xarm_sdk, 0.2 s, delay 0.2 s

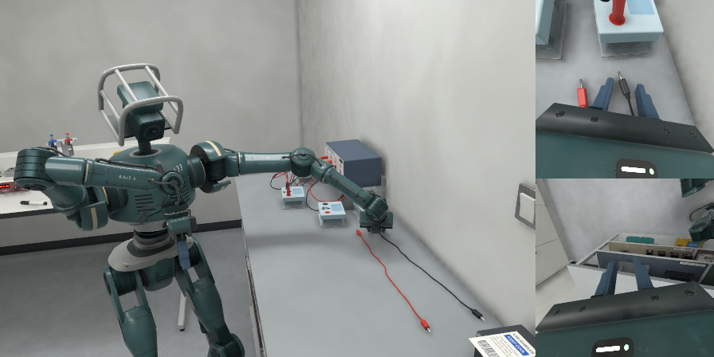R 414 -82 193, 26 -8 -96, -93 26 -27, 30. L 397 680 16, -45 55 -71, 77 64 1, 39. Base. Camera 1348 -462 765, -77 54 -34, 59 80 -6
right.set_servo_cartesian([414.2, -82.1, 193.1, -164.3, -0.2, -105.9])
right.set_gripper_position(230)
left.set_servo_cartesian([397.0, 679.6, 15.8, 179.1, -45.0, 130.5])
left.set_gripper_position(299)
base.move(0.0, 0.0, 0.0)

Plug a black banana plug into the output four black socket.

right.set_servo_cartesian([414.3, -81.5, 193.2, -164.3, -0.2, -105.9])
left.set_servo_cartesian([396.9, 679.6, 14.8, 178.9, -44.5, 130.7])
left.set_gripper_position(0)
base.move(-0.1, 0.2, 0.0)
